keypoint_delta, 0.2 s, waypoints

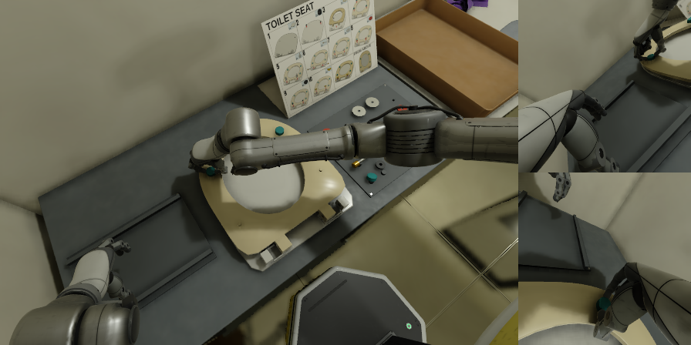R -170 674 351, -2 100 1, -99 -2 11, 12, tips 17 31 122, 18 70 123, 7 48 68, -12 47 60. L -325 609 69, 1 100 0, 40 0 -92, 83, tips 10 -1 134, 25 -101 135, 7 -101 136, -11 -43 71. Base. Camera 711, -4 89 46, 100 4 0

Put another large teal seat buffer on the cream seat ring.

R500501500488500502511501499t500505499i500496499m500499501r500499500 L500500500502500496499500504t500500500i500500500m500500500r500500500 B500500500
